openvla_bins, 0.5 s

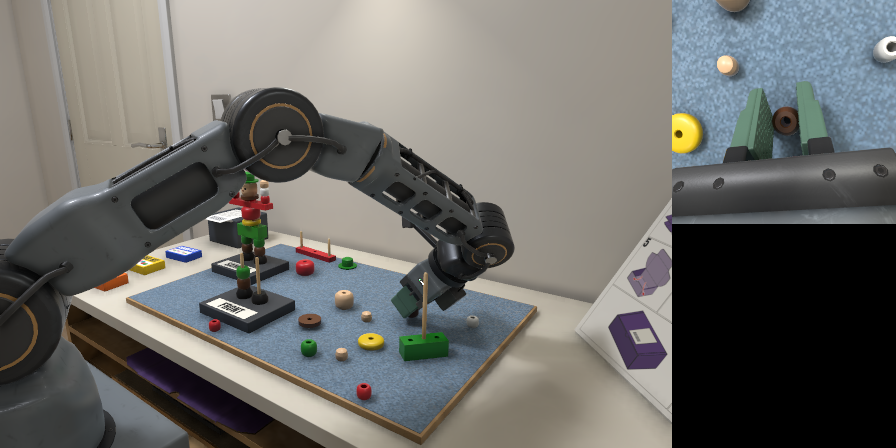R 121 129 795, -47 60 65, 69 -21 69, 23. Base. Camera 382, -2 -96 -26

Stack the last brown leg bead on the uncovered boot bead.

61 84 124 127 122 127 52 128 128 128
